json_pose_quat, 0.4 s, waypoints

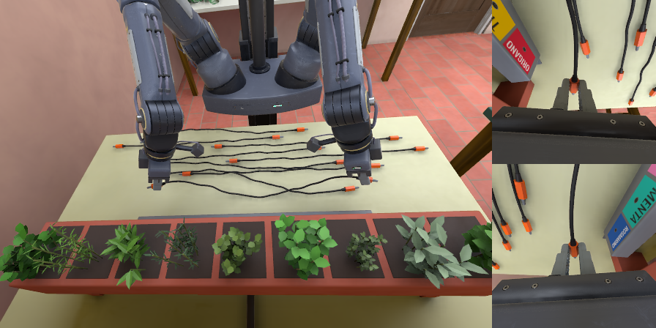R 540 -295 98, 11 -41 -91, 97 26 0, 14. L 549 249 97, 12 40 -91, -96 28 0, 14. Base. Camera 868 2 583, -61 -9 -78, -1 99 -10
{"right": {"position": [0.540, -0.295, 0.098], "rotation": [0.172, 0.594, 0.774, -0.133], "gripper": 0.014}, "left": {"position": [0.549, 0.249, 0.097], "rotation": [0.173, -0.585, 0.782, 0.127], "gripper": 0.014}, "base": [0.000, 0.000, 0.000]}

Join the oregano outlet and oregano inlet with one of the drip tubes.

{"right": {"position": [0.543, -0.203, 0.187], "rotation": [0.194, 0.430, 0.877, -0.096], "gripper": 0.000}, "left": {"position": [0.534, 0.228, 0.177], "rotation": [0.194, -0.420, 0.882, 0.091], "gripper": 0.000}}
